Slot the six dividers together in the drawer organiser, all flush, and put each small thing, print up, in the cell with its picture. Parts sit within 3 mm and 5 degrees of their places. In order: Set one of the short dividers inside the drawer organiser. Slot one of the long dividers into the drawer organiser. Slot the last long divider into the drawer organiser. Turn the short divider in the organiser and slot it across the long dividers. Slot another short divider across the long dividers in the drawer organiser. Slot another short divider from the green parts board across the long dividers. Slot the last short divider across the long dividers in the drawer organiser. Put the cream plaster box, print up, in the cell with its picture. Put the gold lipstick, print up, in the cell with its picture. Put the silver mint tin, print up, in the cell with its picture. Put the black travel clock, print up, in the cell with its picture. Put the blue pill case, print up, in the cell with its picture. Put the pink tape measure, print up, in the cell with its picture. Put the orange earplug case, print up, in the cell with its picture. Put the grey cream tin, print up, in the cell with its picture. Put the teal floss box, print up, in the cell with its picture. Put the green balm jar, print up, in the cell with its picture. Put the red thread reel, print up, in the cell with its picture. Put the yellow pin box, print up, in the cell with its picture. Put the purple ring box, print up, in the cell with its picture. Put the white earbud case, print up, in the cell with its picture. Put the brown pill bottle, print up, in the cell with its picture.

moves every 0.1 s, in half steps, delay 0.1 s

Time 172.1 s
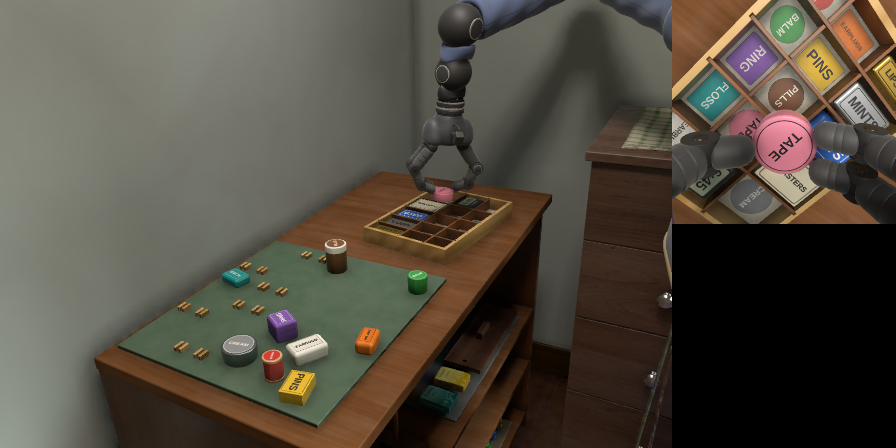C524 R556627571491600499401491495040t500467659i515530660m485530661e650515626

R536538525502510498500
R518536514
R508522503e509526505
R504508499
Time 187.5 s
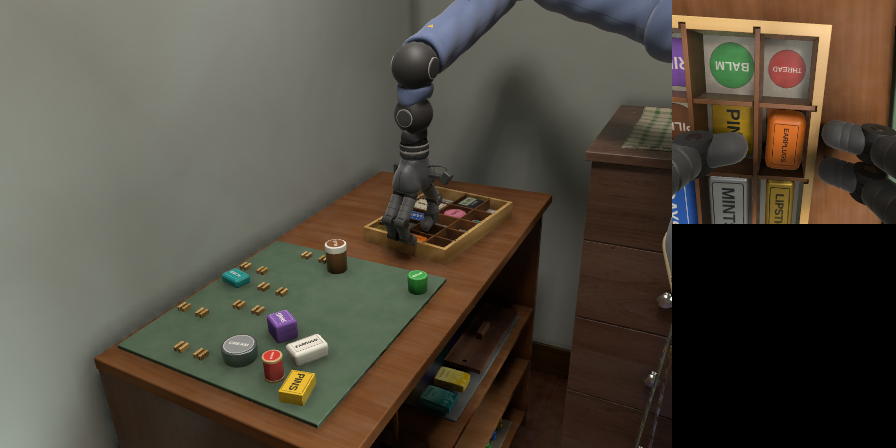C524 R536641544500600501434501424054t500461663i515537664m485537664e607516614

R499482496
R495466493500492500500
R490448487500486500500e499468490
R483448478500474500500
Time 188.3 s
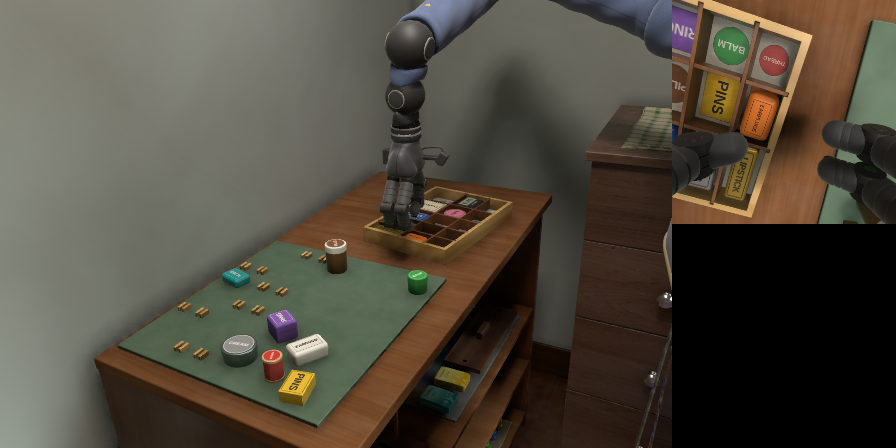C524 R530630538500600500460500408054t500461663i515537664m485538664e601508609

R442496432500414500500
R439496428500410500500e425488444
R437496426498406500500e429484441
R437496428498406502500e432484437
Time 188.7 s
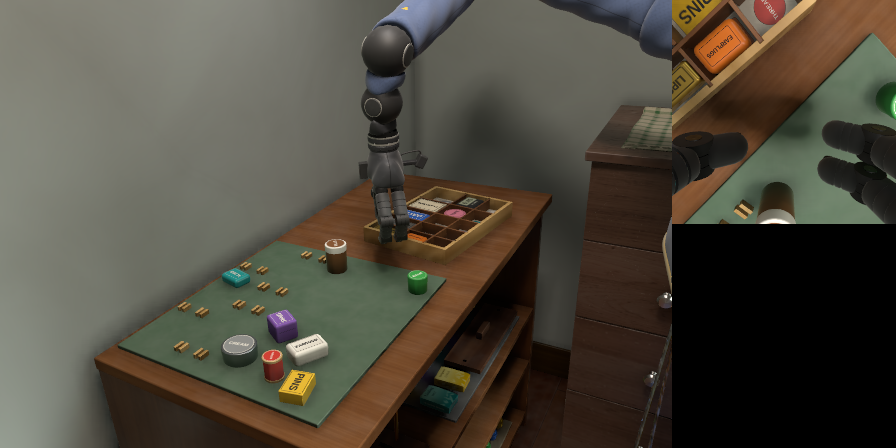C524 R518631524500600501521501402054t500461663i515537664m485538664e585504597

R437498428498406502500e434486435
R437496428500406502500e436486432
R439498428500406500500e438488430
R439498426498406500500e441486426
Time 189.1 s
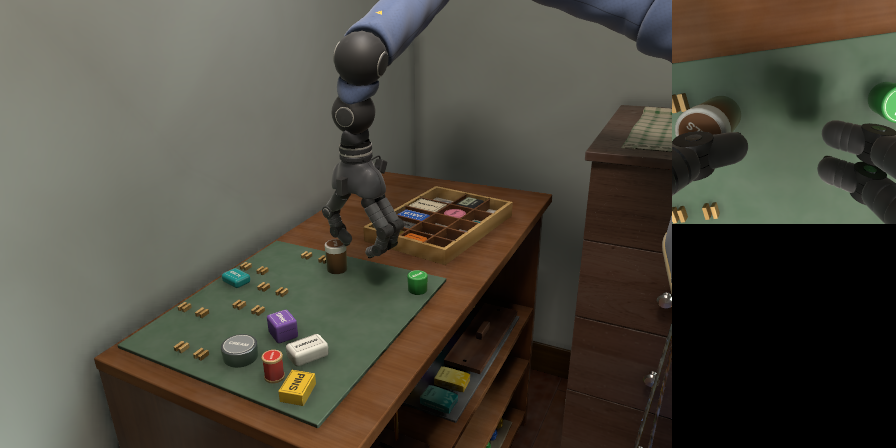C524 R504630509500600500578500438054t500461663i515537664m485538664e570499583

R437498426498406500500e445484423
R437496428498406502500e446486419
R437496426500406502500e448486417
R439496428500408502500e451486414
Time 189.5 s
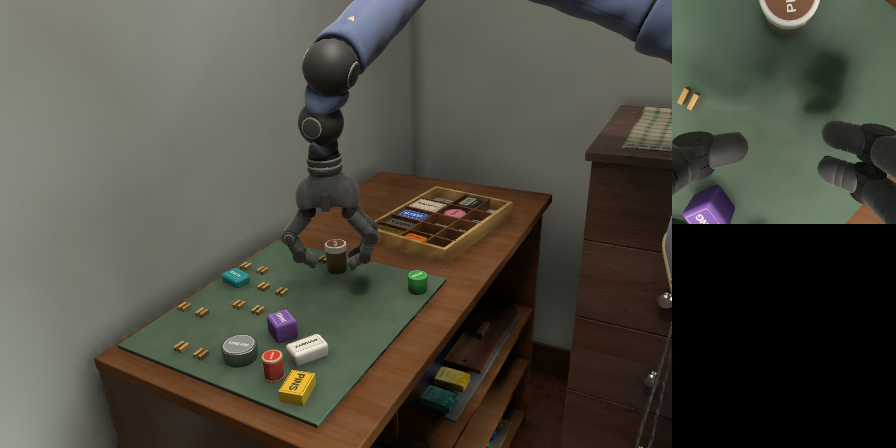C524 R490630494500600500600500503054t500461663i515537664m485538664e557495565

R437496426498406502500e454484407
R437496426498406502500
R437496428498406502500
R439498426500406502500
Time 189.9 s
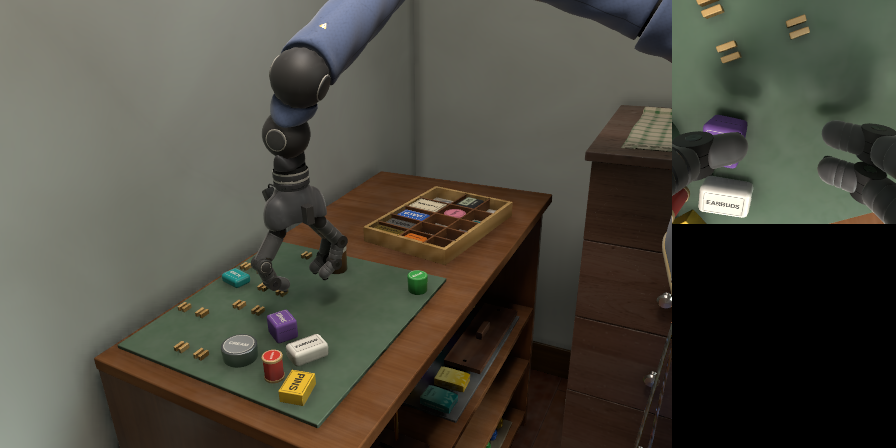C524 R477630479500600500576500565054t500461663i515537664m485538664e547491545

R439498428500408502500e469488393
R439496430500410502500
R444494435498416500500e472514419
R453498442498426500500e472534445
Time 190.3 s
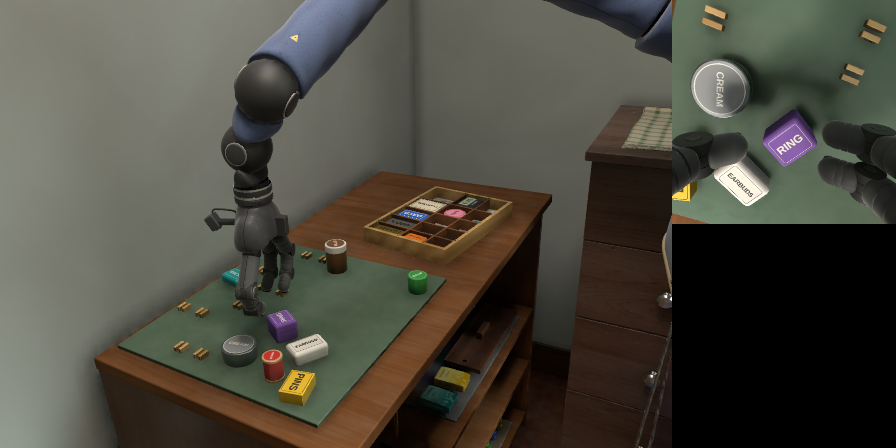C524 R463630464500600500518500598054t500461663i515537664m485538664e540488522

R461500455498438502500e474538461
R469504464500452502500e479536469
R480514475500468502500e479542483
R489524481500480502500e482542490
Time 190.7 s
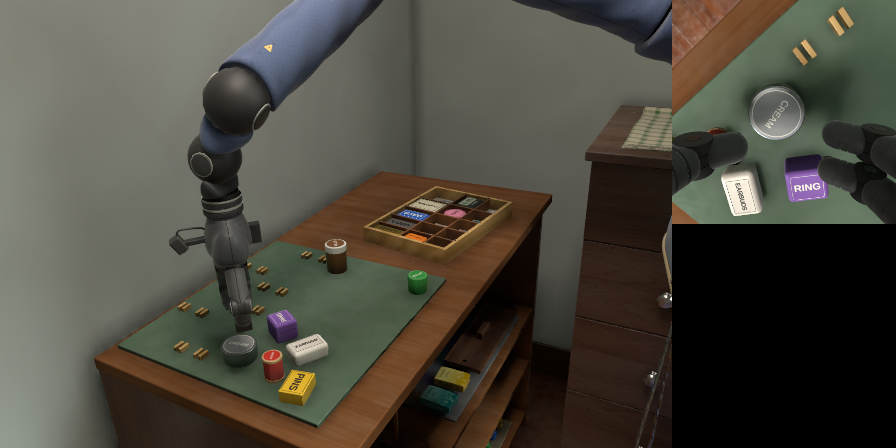C524 R454630455501600500471501596054t500461663i515537664m485538664e536494513

R495520491500490502500e487530496
R499514496
hold
R502498500500500500500
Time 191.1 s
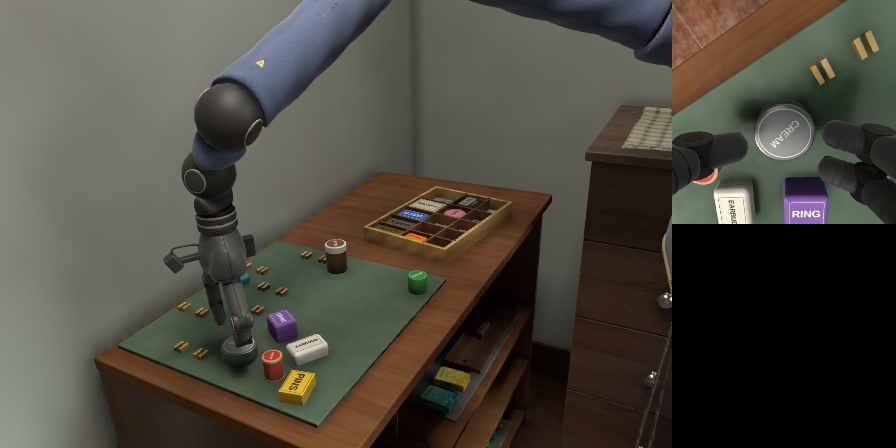C524 R452635452500600500462500592054t500461663i515537664m485538664e533499511

hold
hold
R502508498
R504518499
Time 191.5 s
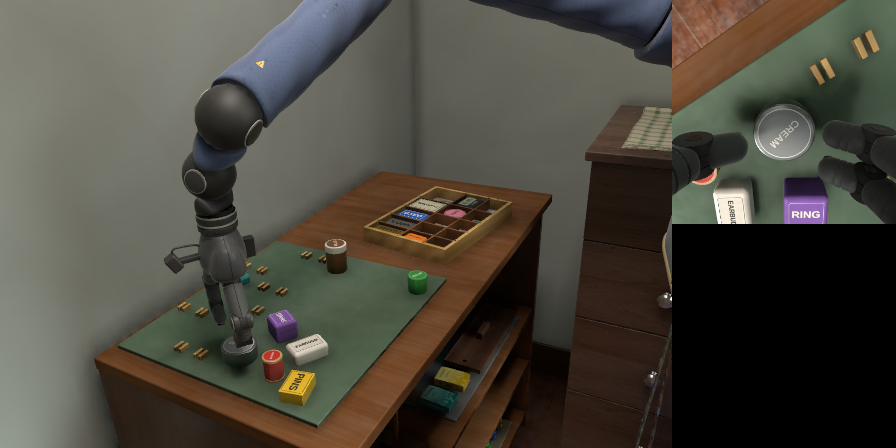C524 R452635452500600500462500592054t500461663i515537664m485538664e533499511

R504526499
R504526499
R502522498
R502514498
